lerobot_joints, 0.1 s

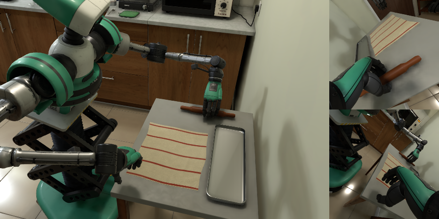R joints 44 95 -38 117 132 -70 -79, 384 -293 850, -1 7 -100, -3 100 7, 44, tips 15 17 124, 21 76 125, 4 76 125, -12 77 122, -28 79 109. L joints 71 41 -48 74 95 -85 -65, 588 194 801, 0 0 -100, -3 100 0, 42, tips 16 -20 124, 21 -76 125, 4 -77 125, -12 -76 122, -28 -79 109. Torso joints 157. Base. Camera 641 -802 1505, -20 79 -59, 96 27 3
{"right_j1.pos": 44.3, "right_j2.pos": 95.3, "right_j3.pos": -37.5, "right_j4.pos": 116.5, "right_j5.pos": 131.8, "right_j6.pos": -69.7, "right_j7.pos": -78.9, "right_grip.pos": 46, "right_thumb_x.pos": 15.3, "right_thumb_y.pos": 17.5, "right_thumb_z.pos": 124.0, "right_index_x.pos": 20.9, "right_index_y.pos": 76.3, "right_index_z.pos": 125.2, "right_middle_x.pos": 4.1, "right_middle_y.pos": 76.4, "right_middle_z.pos": 125.3, "right_ring_x.pos": -12.4, "right_ring_y.pos": 76.8, "right_ring_z.pos": 121.7, "right_little_x.pos": -27.7, "right_little_y.pos": 79.0, "right_little_z.pos": 109.3, "left_j1.pos": 71.0, "left_j2.pos": 40.7, "left_j3.pos": -48.1, "left_j4.pos": 74.1, "left_j5.pos": 94.6, "left_j6.pos": -84.5, "left_j7.pos": -65.4, "left_grip.pos": 44, "left_thumb_x.pos": 15.5, "left_thumb_y.pos": -19.6, "left_thumb_z.pos": 124.3, "left_index_x.pos": 20.8, "left_index_y.pos": -75.8, "left_index_z.pos": 125.5, "left_middle_x.pos": 3.9, "left_middle_y.pos": -77.5, "left_middle_z.pos": 124.6, "left_ring_x.pos": -12.3, "left_ring_y.pos": -76.1, "left_ring_z.pos": 121.7, "left_little_x.pos": -27.5, "left_little_y.pos": -78.8, "left_little_z.pos": 109.3, "t1.pos": 156.9, "forward.pos": 0.0, "left.pos": 0.0, "turn_left.pos": 0.0}

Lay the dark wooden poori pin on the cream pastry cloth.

{"right_j1.pos": 44.3, "right_j2.pos": 95.2, "right_j3.pos": -37.5, "right_j4.pos": 116.5, "right_j5.pos": 131.8, "right_j6.pos": -69.7, "right_j7.pos": -78.9, "right_grip.pos": 46, "right_thumb_x.pos": 15.4, "right_thumb_y.pos": 17.2, "right_thumb_z.pos": 124.0, "right_index_x.pos": 20.9, "right_index_y.pos": 76.5, "right_index_z.pos": 125.2, "right_middle_x.pos": 4.1, "right_middle_y.pos": 76.4, "right_middle_z.pos": 125.0, "right_ring_x.pos": -12.4, "right_ring_y.pos": 76.6, "right_ring_z.pos": 121.7, "right_little_x.pos": -27.2, "right_little_y.pos": 79.1, "right_little_z.pos": 109.5, "left_j1.pos": 70.8, "left_j2.pos": 40.7, "left_j3.pos": -48.1, "left_j4.pos": 74.1, "left_j5.pos": 94.5, "left_j6.pos": -84.3, "left_j7.pos": -65.5, "left_grip.pos": 43, "left_thumb_x.pos": 14.5, "left_thumb_y.pos": -18.6, "left_thumb_z.pos": 124.3, "left_index_x.pos": 20.9, "left_index_y.pos": -75.1, "left_index_z.pos": 125.5, "left_middle_x.pos": 3.6, "left_middle_y.pos": -76.3, "left_middle_z.pos": 125.0, "left_ring_x.pos": -12.4, "left_ring_y.pos": -76.2, "left_ring_z.pos": 121.6, "left_little_x.pos": -27.6, "left_little_y.pos": -78.0, "left_little_z.pos": 109.5, "t1.pos": 157.0, "forward.pos": -0.1, "left.pos": 0.1, "turn_left.pos": 0.0}
